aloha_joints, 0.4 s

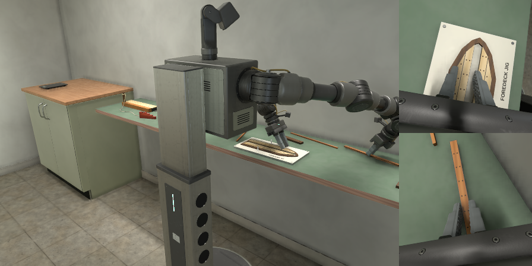R joints 82 32 -130 28 -37 61 -142, 668 -430 24, 11 51 -86, 98 -22 0, 14. L joints 84 4 -108 100 -41 -13 -88, 439 -110 41, 3 -52 -85, -100 -6 0, 28. Torso joints 743. Base. Camera -844 -924 651, 63 70 -34, 74 -68 -4
[1.458, 0.078, -1.884, 1.744, -0.717, -0.220, -1.529, 0.25, 1.438, 0.554, -2.263, 0.493, -0.652, 1.067, -2.485, 0.13, 0.743, 0.000, 0.000, 0.000]

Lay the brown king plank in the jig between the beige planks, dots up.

[1.542, 0.238, -1.834, 1.957, -0.779, -0.276, -1.379, 0.38, 1.629, 0.720, -2.108, 0.941, -0.844, 0.786, -2.484, 0.09, 0.743, 0.000, 0.000, 0.000]
